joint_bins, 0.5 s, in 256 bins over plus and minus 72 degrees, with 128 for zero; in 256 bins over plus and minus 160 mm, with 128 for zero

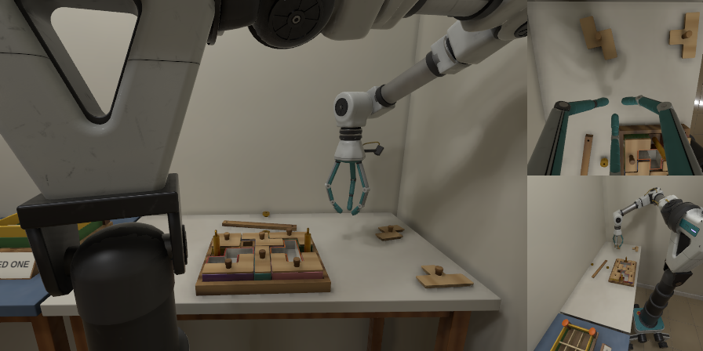R joints 53 100 -78 105 -93 66 55, 306 -527 104, -2 -2 -100, -67 74 0, 30, tips 0 -21 200, 19 10 200, -19 11 200. Torso joints 499. Base. Camera -301 -80 382, 93 -29 -24, -30 -95 -1

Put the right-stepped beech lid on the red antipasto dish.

129 125 117 93 142 118 61 43 128 128 128 128 128 128 128 128 128 128 128 128 128
